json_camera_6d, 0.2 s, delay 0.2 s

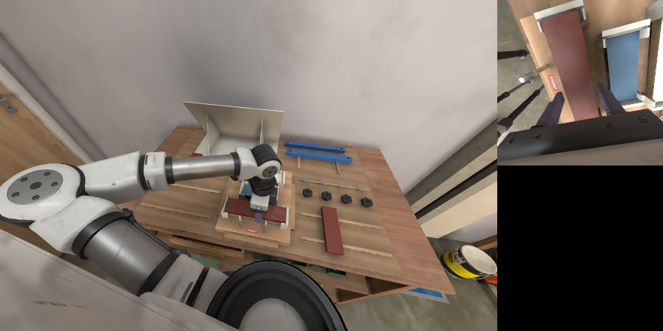R 38 145 552, 0 69 72, 20 -71 68, 63. Base. Camera 590, 0 -69 -72
{"arm": {"position": [0.038, 0.145, 0.552], "rotation": [-0.980, -0.141, 0.142, 0.201, -0.707, 0.678], "gripper": 0.063}, "base": [0.000, 0.000, 0.000]}

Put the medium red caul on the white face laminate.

{"arm": {"position": [0.063, 0.102, 0.503], "rotation": [-0.867, -0.361, 0.344, 0.499, -0.620, 0.606], "gripper": 0.063}, "base": [0.000, 0.000, 0.000]}
